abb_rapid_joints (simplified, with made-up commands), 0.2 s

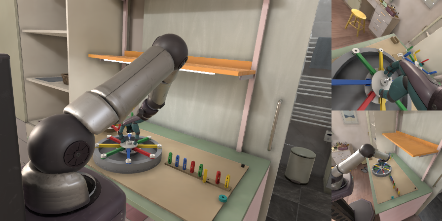R joints 11 58 38 80 7 49 -94, 552 220 81, 0 0 -100, -18 98 0, 44, tips 15 17 124, 24 77 126, 6 76 125, -10 42 58, -22 40 53. Torso joints 725. Base. Camera -179 -339 483, 86 45 -26, 48 -87 8
MoveAbsJ [11.4,57.9,38.0,79.7,7.3,48.6,-94.1], v10, fine, tool0;
g_MoveTo 44.1;
Set_thumb [14.9,17.1,124.3];
Set_index [23.7,76.7,125.5];
Set_middle [6.4,75.8,124.9];
Set_ring [-10.1,42.4,58.5];
Set_little [-21.7,40.2,53.4];
Set_torso [725.3];
Set_base [0.0,0.0,0.0];

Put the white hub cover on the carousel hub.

g_MoveTo 45.7;
Set_thumb [14.9,17.0,124.2];
Set_index [23.6,77.7,125.1];
Set_middle [6.4,77.3,125.5];
Set_ring [-10.1,41.4,62.5];
Set_little [-21.7,39.3,55.4];
